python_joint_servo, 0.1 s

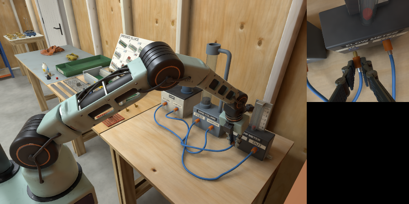R joints 33 56 20 73 -14 34 -14, 697 -226 65, 35 0 -94, 0 -100 0, 17. Torso joints 377. Base. Camera -15 -490 670, 58 64 -50, 74 -67 -2
arm.servo_j([0.579, 0.982, 0.349, 1.268, -0.252, 0.601, -0.242])
arm.gripper.move(0.017)
torso.move(0.377)
base.move(0.000, 0.000, 0.000)

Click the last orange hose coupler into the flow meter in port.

arm.servo_j([0.566, 1.002, 0.346, 1.224, -0.252, 0.619, -0.241])
arm.gripper.move(0.000)
